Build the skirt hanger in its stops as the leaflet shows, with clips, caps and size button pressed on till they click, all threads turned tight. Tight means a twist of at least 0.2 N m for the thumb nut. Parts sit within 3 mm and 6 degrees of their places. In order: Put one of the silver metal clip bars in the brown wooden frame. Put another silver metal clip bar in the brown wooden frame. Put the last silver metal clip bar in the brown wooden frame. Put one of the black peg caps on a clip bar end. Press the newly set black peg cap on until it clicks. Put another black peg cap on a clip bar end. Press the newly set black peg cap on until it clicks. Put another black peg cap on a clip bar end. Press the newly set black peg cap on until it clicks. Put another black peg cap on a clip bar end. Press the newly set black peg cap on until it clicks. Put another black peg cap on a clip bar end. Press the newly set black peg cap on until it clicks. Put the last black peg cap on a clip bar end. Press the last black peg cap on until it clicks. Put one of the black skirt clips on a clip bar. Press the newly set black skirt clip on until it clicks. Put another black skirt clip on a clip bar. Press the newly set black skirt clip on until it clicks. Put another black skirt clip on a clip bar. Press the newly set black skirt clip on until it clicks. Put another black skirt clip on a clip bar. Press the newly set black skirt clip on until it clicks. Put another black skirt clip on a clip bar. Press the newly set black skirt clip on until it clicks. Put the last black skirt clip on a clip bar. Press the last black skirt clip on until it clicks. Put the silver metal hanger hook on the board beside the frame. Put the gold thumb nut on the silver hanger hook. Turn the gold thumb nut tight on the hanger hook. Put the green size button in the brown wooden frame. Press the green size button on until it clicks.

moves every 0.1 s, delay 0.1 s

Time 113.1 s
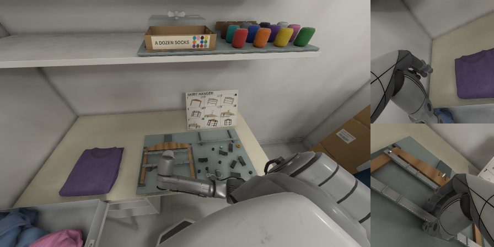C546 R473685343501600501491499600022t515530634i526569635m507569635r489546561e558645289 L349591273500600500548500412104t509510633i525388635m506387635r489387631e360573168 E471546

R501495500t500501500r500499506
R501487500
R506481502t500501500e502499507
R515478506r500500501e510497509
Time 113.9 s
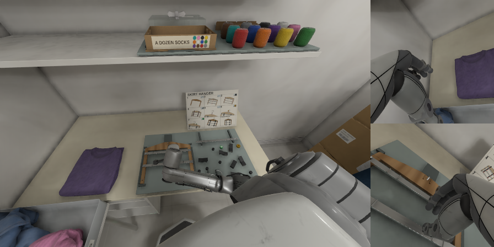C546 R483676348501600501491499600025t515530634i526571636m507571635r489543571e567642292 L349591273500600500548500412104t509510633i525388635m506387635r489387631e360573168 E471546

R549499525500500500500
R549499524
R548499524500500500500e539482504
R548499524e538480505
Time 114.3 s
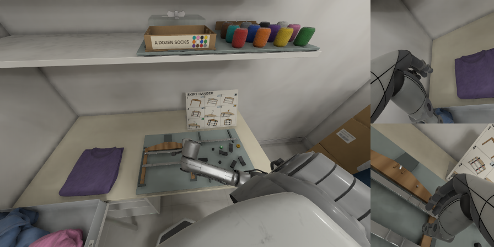C546 R504675359500600501491499600025t515530634i526571636m507571635r489543571e584637293 L349590273500600500548500412104t509510633i525388635m506387635r489387631e360573168 E471546

R549500524500500500500e536480503
R549500525e534480502
R548499524e532479501
R548499524e530478501
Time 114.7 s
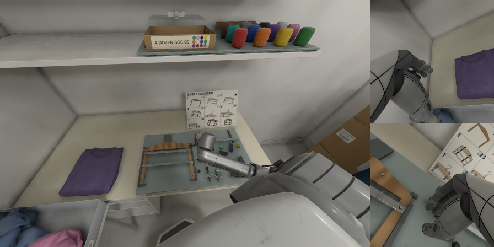C546 R524676370500600500491500600025t515530634i526571636m507571635r489543571e600628294 L349590273500600500548500412104t509510633i525388635m506387635r489387631e360573168 E471546

R548499524
R549500524500500500500
R545499522
R539499519
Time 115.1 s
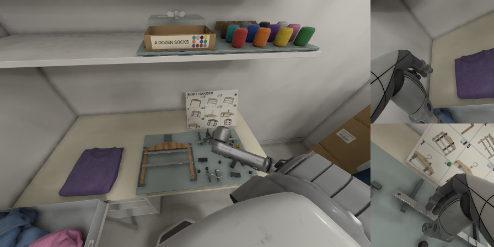C546 R545675380500600500491500600025t515530634i526571636m507571635r489543571e613618295 L349590273500600500548500412104t509510633i525388635m506387635r489387631e360573168 E471546

R530500515
R522503510e508490503
R513504505
R506501502
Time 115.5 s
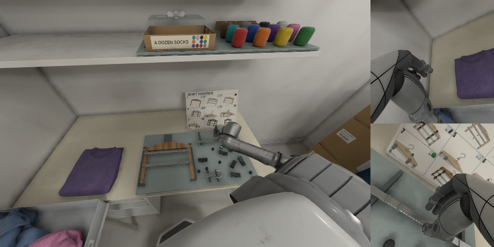C546 R558676387500600500491500600025t515530634i526571636m507571635r489543571e618612295 L349590273500600500548500412104t509510633i525388635m506387635r489387631e359573168 E471546

hold
hold
R500500499500499500500
hold
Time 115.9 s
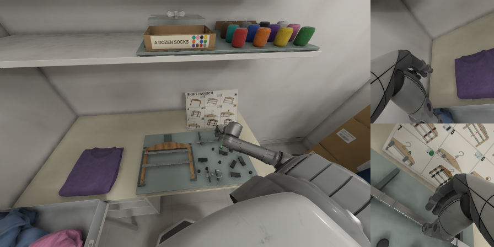C546 R560677388500600500491500600025t515530634i526571636m507571635r489543571e619611296 L349590273500600500548500412104t509510633i525388635m506387635r489387631e360573168 E471546

hold
R500510499t500503501i500496500m500497501
R500520498t501504501i500494500m500496501
R500518498t501505500m500495500
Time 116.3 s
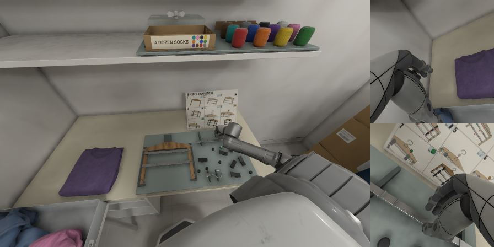C546 R559680388500600500490500599022t515531635i526569636m507570635r489543571e618612295 L349590273500600500548500412104t509510633i525388635m506387635r489387631e360573168 E471546

R500510499t501506500i500494500m500494500
R501504499t501506500i500499500m500494500
R501501499t500501500m500495500
Rt501506498i499496499m500498499
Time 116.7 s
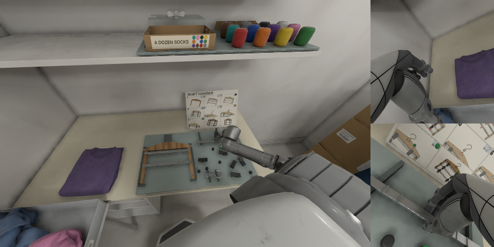C546 R559684388500600500490500599013t516535635i526565636m507564636r489543571e616615294 L349590273500600500548500412104t509510633i525388635m506387635r489387631e360573168 E471546

Rt501514495i499491497m499494496r500501498
Rt502523492i498489496m499491495r500500497
Rt502523492i498489496r500500497
Rt502523492m499490496r500500497
Rt502522492r500500497
Rt502522492r500500497
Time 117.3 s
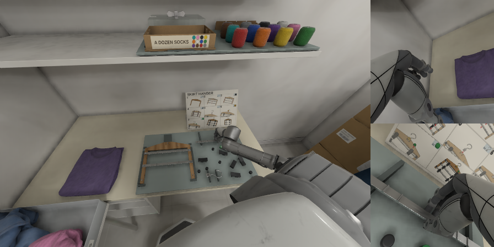C546 R559684388500600500490500599011t516536634i526563635m506563635r489544567e616615294 L349590273500600500548500412104t509510633i525388635m506387635r489387631e360573168 E471546

R500500500t502522491i498489496r500501497
Rt502522492r500501497
Rt502522492r500501497
Rt502522492r500501497
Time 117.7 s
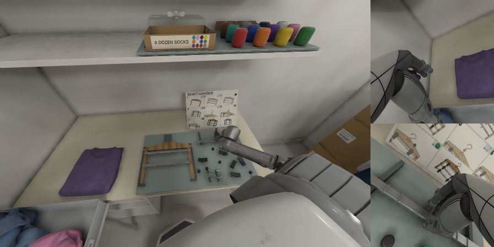C546 R559684388500600500490500599011t516537634i526563635m506563635r489545563e616615294 L349590273500600500548500412104t509510633i525388635m506387635r489387631e360573168 E471546

Rt502522492
R501496499t502522492r500501499
R501488499t501522492r500501499
R497480497t501522492
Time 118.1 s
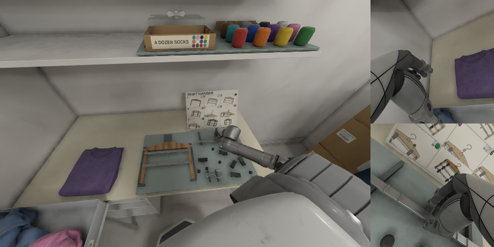C546 R559683387500600500490500599011t516537634i526563635m506563635r489546561e616615294 L349590273500600500548500412104t509510633i525388635m506387635r489387631e360573168 E471546

R491474492t501522492
R481476484t501522492
R468485474t501522492
R459494468t501522492e486516495
